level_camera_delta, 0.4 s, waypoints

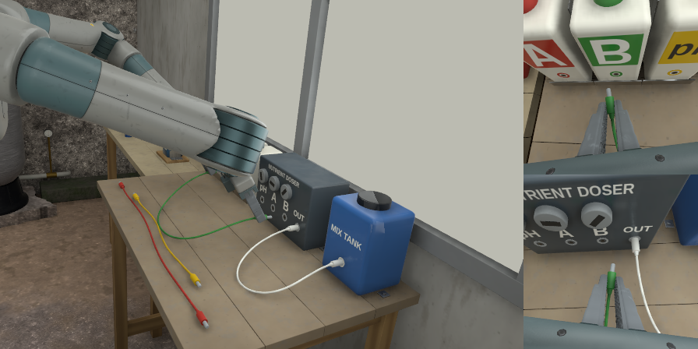R 40 508 1069, 44 86 27, 34 12 -93, 13. L -134 520 1429, 38 86 34, 62 4 -79, 13. Base. Camera 591, 3 34 94, 100 -9 0

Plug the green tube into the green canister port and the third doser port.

R527520524502482500487 L509507506500517501487 B500500500
